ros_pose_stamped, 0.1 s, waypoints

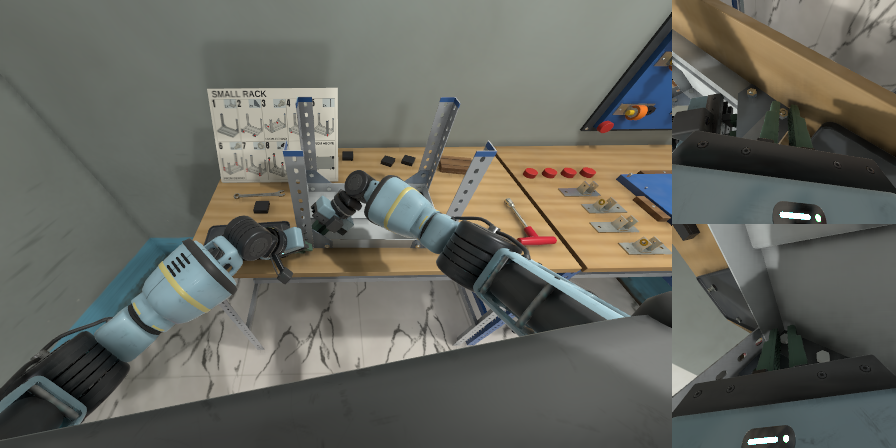R 578 -14 24, -12 71 -69, -12 -70 -70, 12. L 545 2 23, 36 -50 -79, 15 86 -48, 13. Base. Head -10 49. Camera 140 -13 577, 65 -11 -75, -17 -99 0
right_pose: {position: {x: 0.5784, y: -0.0139, z: 0.0237}, orientation: {x: -0.920, y: 0.034, z: 0.078, w: 0.384}}
right_gripper: {position: 0.0118}
left_pose: {position: {x: 0.5454, y: 0.0023, z: 0.0230}, orientation: {x: 0.027, y: 0.945, z: -0.262, w: 0.196}}
left_gripper: {position: 0.0132}
base: {forward: 0.0000, left: 0.0000, turn_left: 0.000}
head: {pan: -0.172, tilt: 0.851}

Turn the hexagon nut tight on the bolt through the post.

right_pose: {position: {x: 0.5784, y: -0.0130, z: 0.0233}, orientation: {x: -0.920, y: 0.041, z: 0.081, w: 0.381}}
right_gripper: {position: 0.0000}
left_pose: {position: {x: 0.5446, y: -0.0027, z: 0.0196}, orientation: {x: 0.092, y: 0.970, z: 0.012, w: 0.223}}
left_gripper: {position: 0.0001}
base: {forward: 0.0006, left: 0.0001, turn_left: 0.000}
head: {pan: -0.175, tilt: 0.850}
